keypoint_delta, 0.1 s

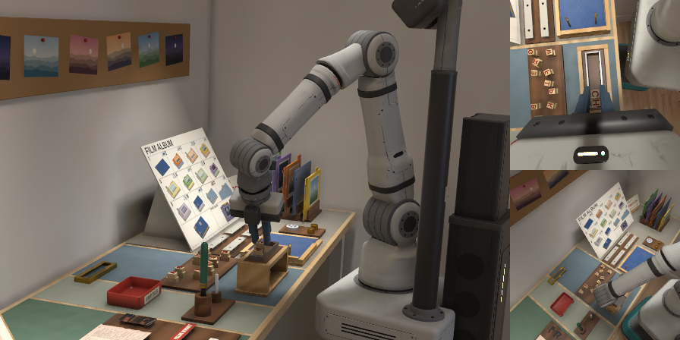R 32 466 1593, 13 90 42, 95 1 -31, 17. Camera 581, 1 19 98, 100 -4 0

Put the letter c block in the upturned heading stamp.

R500505500509500497492499503
